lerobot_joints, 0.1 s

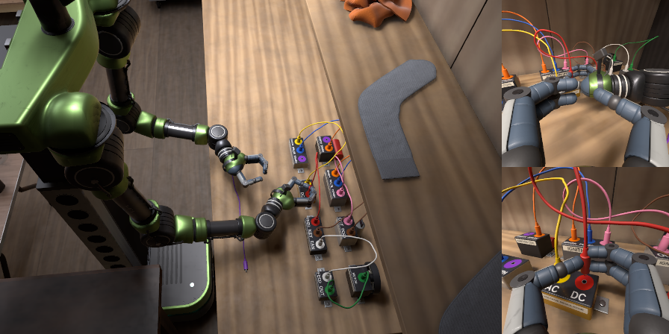R joints -5 4 73 95 -53 -16, 659 -53 81, 95 31 -2, 31 -95 9, 4, tips 0 -11 125, 12 10 130, -12 11 130. L joints -13 -17 102 89 -58 -6, 492 -14 124, 86 -52 -3, -52 -85 -6, 20, tips 0 19 129, 12 -18 131, -12 -18 131. Torso joints 673. Base. Camera 373 -770 1284, 5 57 -82, 100 -10 0
{"right_j1.pos": -4.8, "right_j2.pos": 3.9, "right_j3.pos": 73.4, "right_j4.pos": 94.7, "right_j5.pos": -53.2, "right_j6.pos": -16.3, "right_grip.pos": 3, "right_thumb_x.pos": 0.0, "right_thumb_y.pos": -10.7, "right_thumb_z.pos": 124.9, "right_index_x.pos": 11.5, "right_index_y.pos": 10.4, "right_index_z.pos": 130.0, "right_middle_x.pos": -11.5, "right_middle_y.pos": 10.8, "right_middle_z.pos": 130.1, "left_j1.pos": -13.0, "left_j2.pos": -17.0, "left_j3.pos": 101.5, "left_j4.pos": 89.2, "left_j5.pos": -58.0, "left_j6.pos": -6.1, "left_grip.pos": 16, "left_thumb_x.pos": 0.0, "left_thumb_y.pos": 19.3, "left_thumb_z.pos": 129.3, "left_index_x.pos": 11.5, "left_index_y.pos": -18.0, "left_index_z.pos": 130.5, "left_middle_x.pos": -11.5, "left_middle_y.pos": -18.3, "left_middle_z.pos": 130.7, "t1.pos": 673.3, "forward.pos": 0.0, "left.pos": 0.0, "turn_left.pos": 0.0}

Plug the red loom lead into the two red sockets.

{"right_j1.pos": -5.0, "right_j2.pos": 3.9, "right_j3.pos": 72.7, "right_j4.pos": 95.1, "right_j5.pos": -53.1, "right_j6.pos": -16.9, "right_grip.pos": 0, "right_thumb_x.pos": 0.0, "right_thumb_y.pos": 10.6, "right_thumb_z.pos": 107.7, "right_index_x.pos": 11.5, "right_index_y.pos": -10.7, "right_index_z.pos": 115.1, "right_middle_x.pos": -11.5, "right_middle_y.pos": -10.3, "right_middle_z.pos": 115.2, "left_j1.pos": -13.0, "left_j2.pos": -17.0, "left_j3.pos": 101.4, "left_j4.pos": 89.2, "left_j5.pos": -58.0, "left_j6.pos": -6.2, "left_grip.pos": 16, "left_thumb_x.pos": 0.0, "left_thumb_y.pos": 19.5, "left_thumb_z.pos": 129.4, "left_index_x.pos": 11.5, "left_index_y.pos": -18.2, "left_index_z.pos": 130.6, "left_middle_x.pos": -11.5, "left_middle_y.pos": -18.7, "left_middle_z.pos": 131.0, "t1.pos": 673.2, "forward.pos": 0.2, "left.pos": -0.1, "turn_left.pos": 0.0}
